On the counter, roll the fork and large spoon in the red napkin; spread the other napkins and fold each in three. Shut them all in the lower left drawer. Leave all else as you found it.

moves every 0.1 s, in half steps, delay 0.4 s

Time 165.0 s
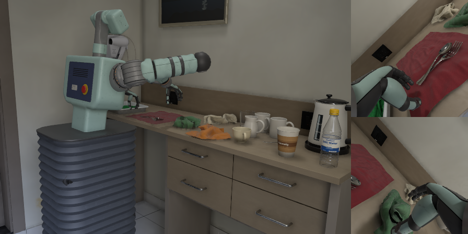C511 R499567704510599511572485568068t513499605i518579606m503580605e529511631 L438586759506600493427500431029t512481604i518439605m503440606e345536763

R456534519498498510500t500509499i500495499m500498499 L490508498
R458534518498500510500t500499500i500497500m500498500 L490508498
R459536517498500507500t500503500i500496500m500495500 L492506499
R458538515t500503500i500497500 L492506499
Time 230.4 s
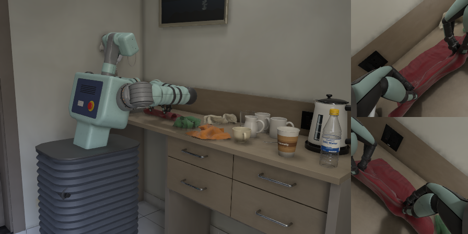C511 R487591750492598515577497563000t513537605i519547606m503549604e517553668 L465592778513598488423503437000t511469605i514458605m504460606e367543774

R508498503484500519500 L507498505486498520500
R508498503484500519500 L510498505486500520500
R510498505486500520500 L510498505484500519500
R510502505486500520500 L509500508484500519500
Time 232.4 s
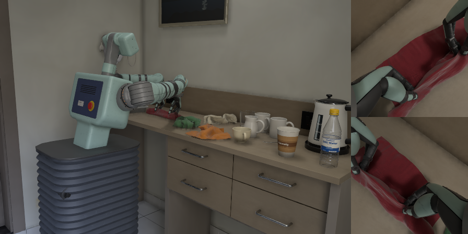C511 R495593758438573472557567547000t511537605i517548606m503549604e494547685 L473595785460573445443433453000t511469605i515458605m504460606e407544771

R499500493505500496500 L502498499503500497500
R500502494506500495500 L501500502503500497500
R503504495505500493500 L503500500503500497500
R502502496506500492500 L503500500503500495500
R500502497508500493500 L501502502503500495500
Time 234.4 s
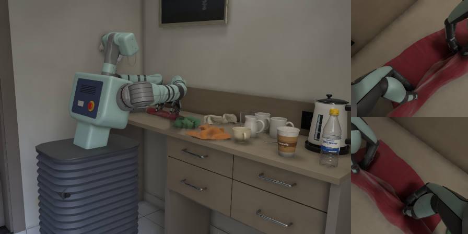C511 R496595759445581478563557552001t512535604i518547605m503551604e501551681 L474596786464577448439438450000t512469605i516457605m504458605e406545772

Lm500494501
hold
hold
R499496496 Lm500494501
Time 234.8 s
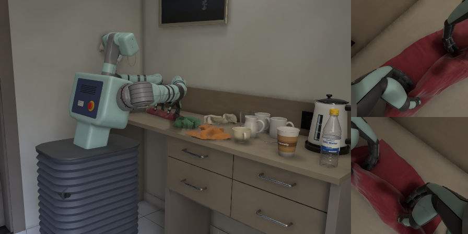C511 R496596758445581478563557552030t513517604i518561605m503560605e502551680 L474596786464577448439438450029t513482604i518439605m504442604e405545772

Lm500494502
L500498497m500494502
R499496496 Lm500494502
R499494496 L499498496
L499496496m499494501
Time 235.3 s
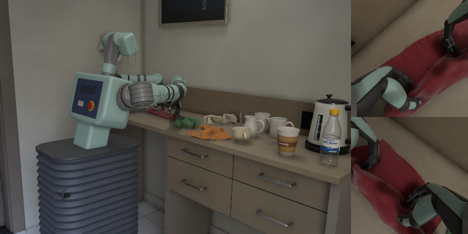C511 R496596758445580478563557552030t513518605i518561605m503560605e501551681 L474596786464578448439438450029t513482604i518440605m504441604e405545772

hold
R500496494
hold
R499496496 Lt500498500m500499500
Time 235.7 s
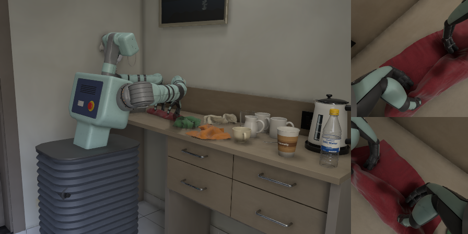C511 R496595759445580478563558552030t513518605i518561605m503560605e501551681 L474595786464578448439438450030t513482604i518440605m504439605e405545772

L499498498t500494500i500503500m500502500
R499496496 Lt501491498i500505499m500504499
hold
L499496496t500496500m500503500
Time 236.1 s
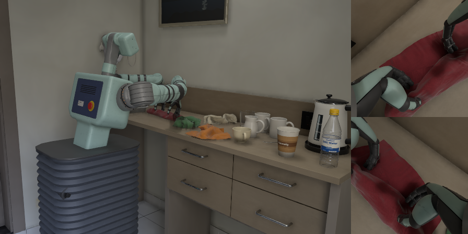C511 R496595758445580478563558552030t513518605i518561605m503560605e502551680 L474595786464577448439438450030t513482604i518440605m503438605e405545772

Lt500501500i500500501m500501500
Lt499503501i500499501
R499496493
hold
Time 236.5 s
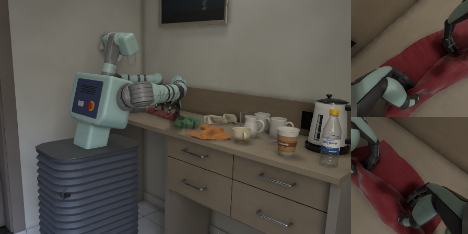C511 R496595759445580478563558552030t513518605i518561605m503560605e501551681 L474595786464577448439438450018t514474603i518444604m503442605e406545772

hold
R500496497502500496500 L502494499503500497500
R503494497505500493500 L503492500505500493500t500501500i500499500
R507490502509500489500 L505492503509500489500
R510488505512500487500 L508490506514500485500
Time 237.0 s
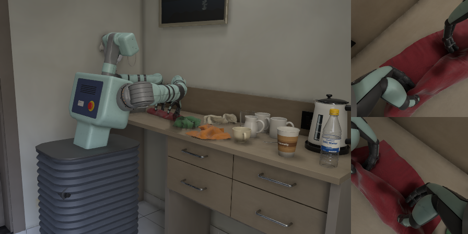C511 R496595758445580478563558552030t513518605i518561605m503560605e502551680 L474595786464577448439438450021t513476604i518444605m503443605e405545772

R508486503513500484500 L508486506513500484500
R507486502513500484500 L507484505513500484500t500504501i500497501m500497501
R504482502512500487500 L504482502513500484500e480492504
R503480500511500488500 L502480499513500484500i500497500
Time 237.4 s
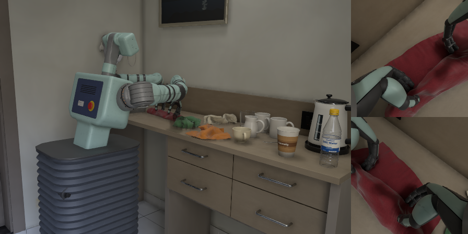C511 R497594760450585482567551555030t513518605i518561605m503560605e504551679 L476595788469582452436445447022t513477604i518443605m503442605e402545773

R502478499511500488500 L500478497513500484500t500502500
R502478496511500488500 L500478497511500485500
R499478496511500488500 L500478497512500487500
R500478497509500489500 L500480497512500487500
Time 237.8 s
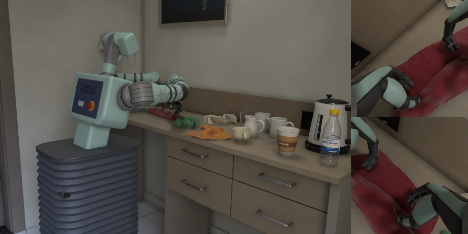C511 R499592761459591489571539558030t513518605i518561605m503560605e507550677 L477592789478589460430457443026t513480604i518441606m503441605e398543774

R500482497508500491500 L500482497511500488500
R500486497505500493500 L499486498506500492500
L500492497502500496500
hold
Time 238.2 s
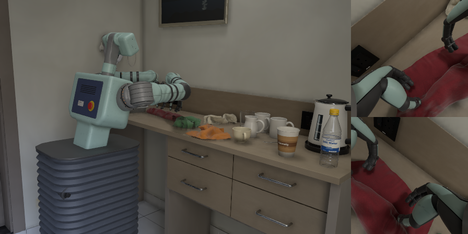C511 R500587762469595497575526561030t513518605i518561605m503560605e510548674 L478588790490595470426472439029t512481604i518439605m503440606e391542775

hold
hold
hold
R500496497
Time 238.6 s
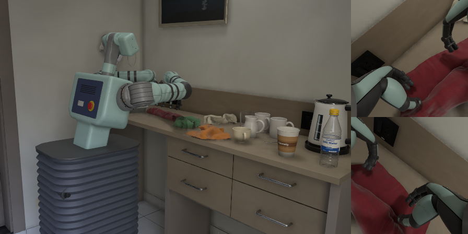C511 R500585762473596500575521562030t513518605i518561605m503560605e511548674 L478586790495596473424479438029t512481604i518439605m503440606e389541775

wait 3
R496496495503500497500t500495500i500505500m500506500 L499494496503500497500t500506500i500495500m500495500
R495494494506500492500t500489500i500511500m500512500 L496494495506500495500t500511500i500489500m500489500
R491490489511502488500t500484500i500516500m500516500 L492492494511502488500t500516500i500485500m500484500
R487488488514502485500t500483500i500516500m500516500 L491490489514502483500t500513500i500487500
R484488487516500481500 L490488488514502480500
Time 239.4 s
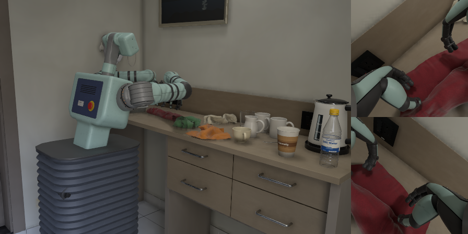C511 R500585762473596500575521562030t513518605i518561605m503560605e511548674 L478586790495596473424479438029t512482604i518439605m503440606e388541775

R483488486516500478500e511492491 L488490486516502478500i500497500
R484488485516502478500 L488488486517502480500
R485488486517502480500 L490490488517504480500
R485492486517502480500 L490494488516504478500
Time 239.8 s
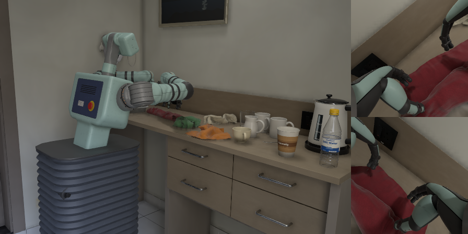C511 R498584761483598509577508563063t513502605i518578605m503578605e514547671 L477585789505598482422492438059t512496605i518424605m503424606e381542775

R483496486516502478500 L488496486516502478500
R483500486516502478500 L485500486516502478500
R483502486517502480500 L485504486516502478500
R483504486516502478500 L485506486516504478500
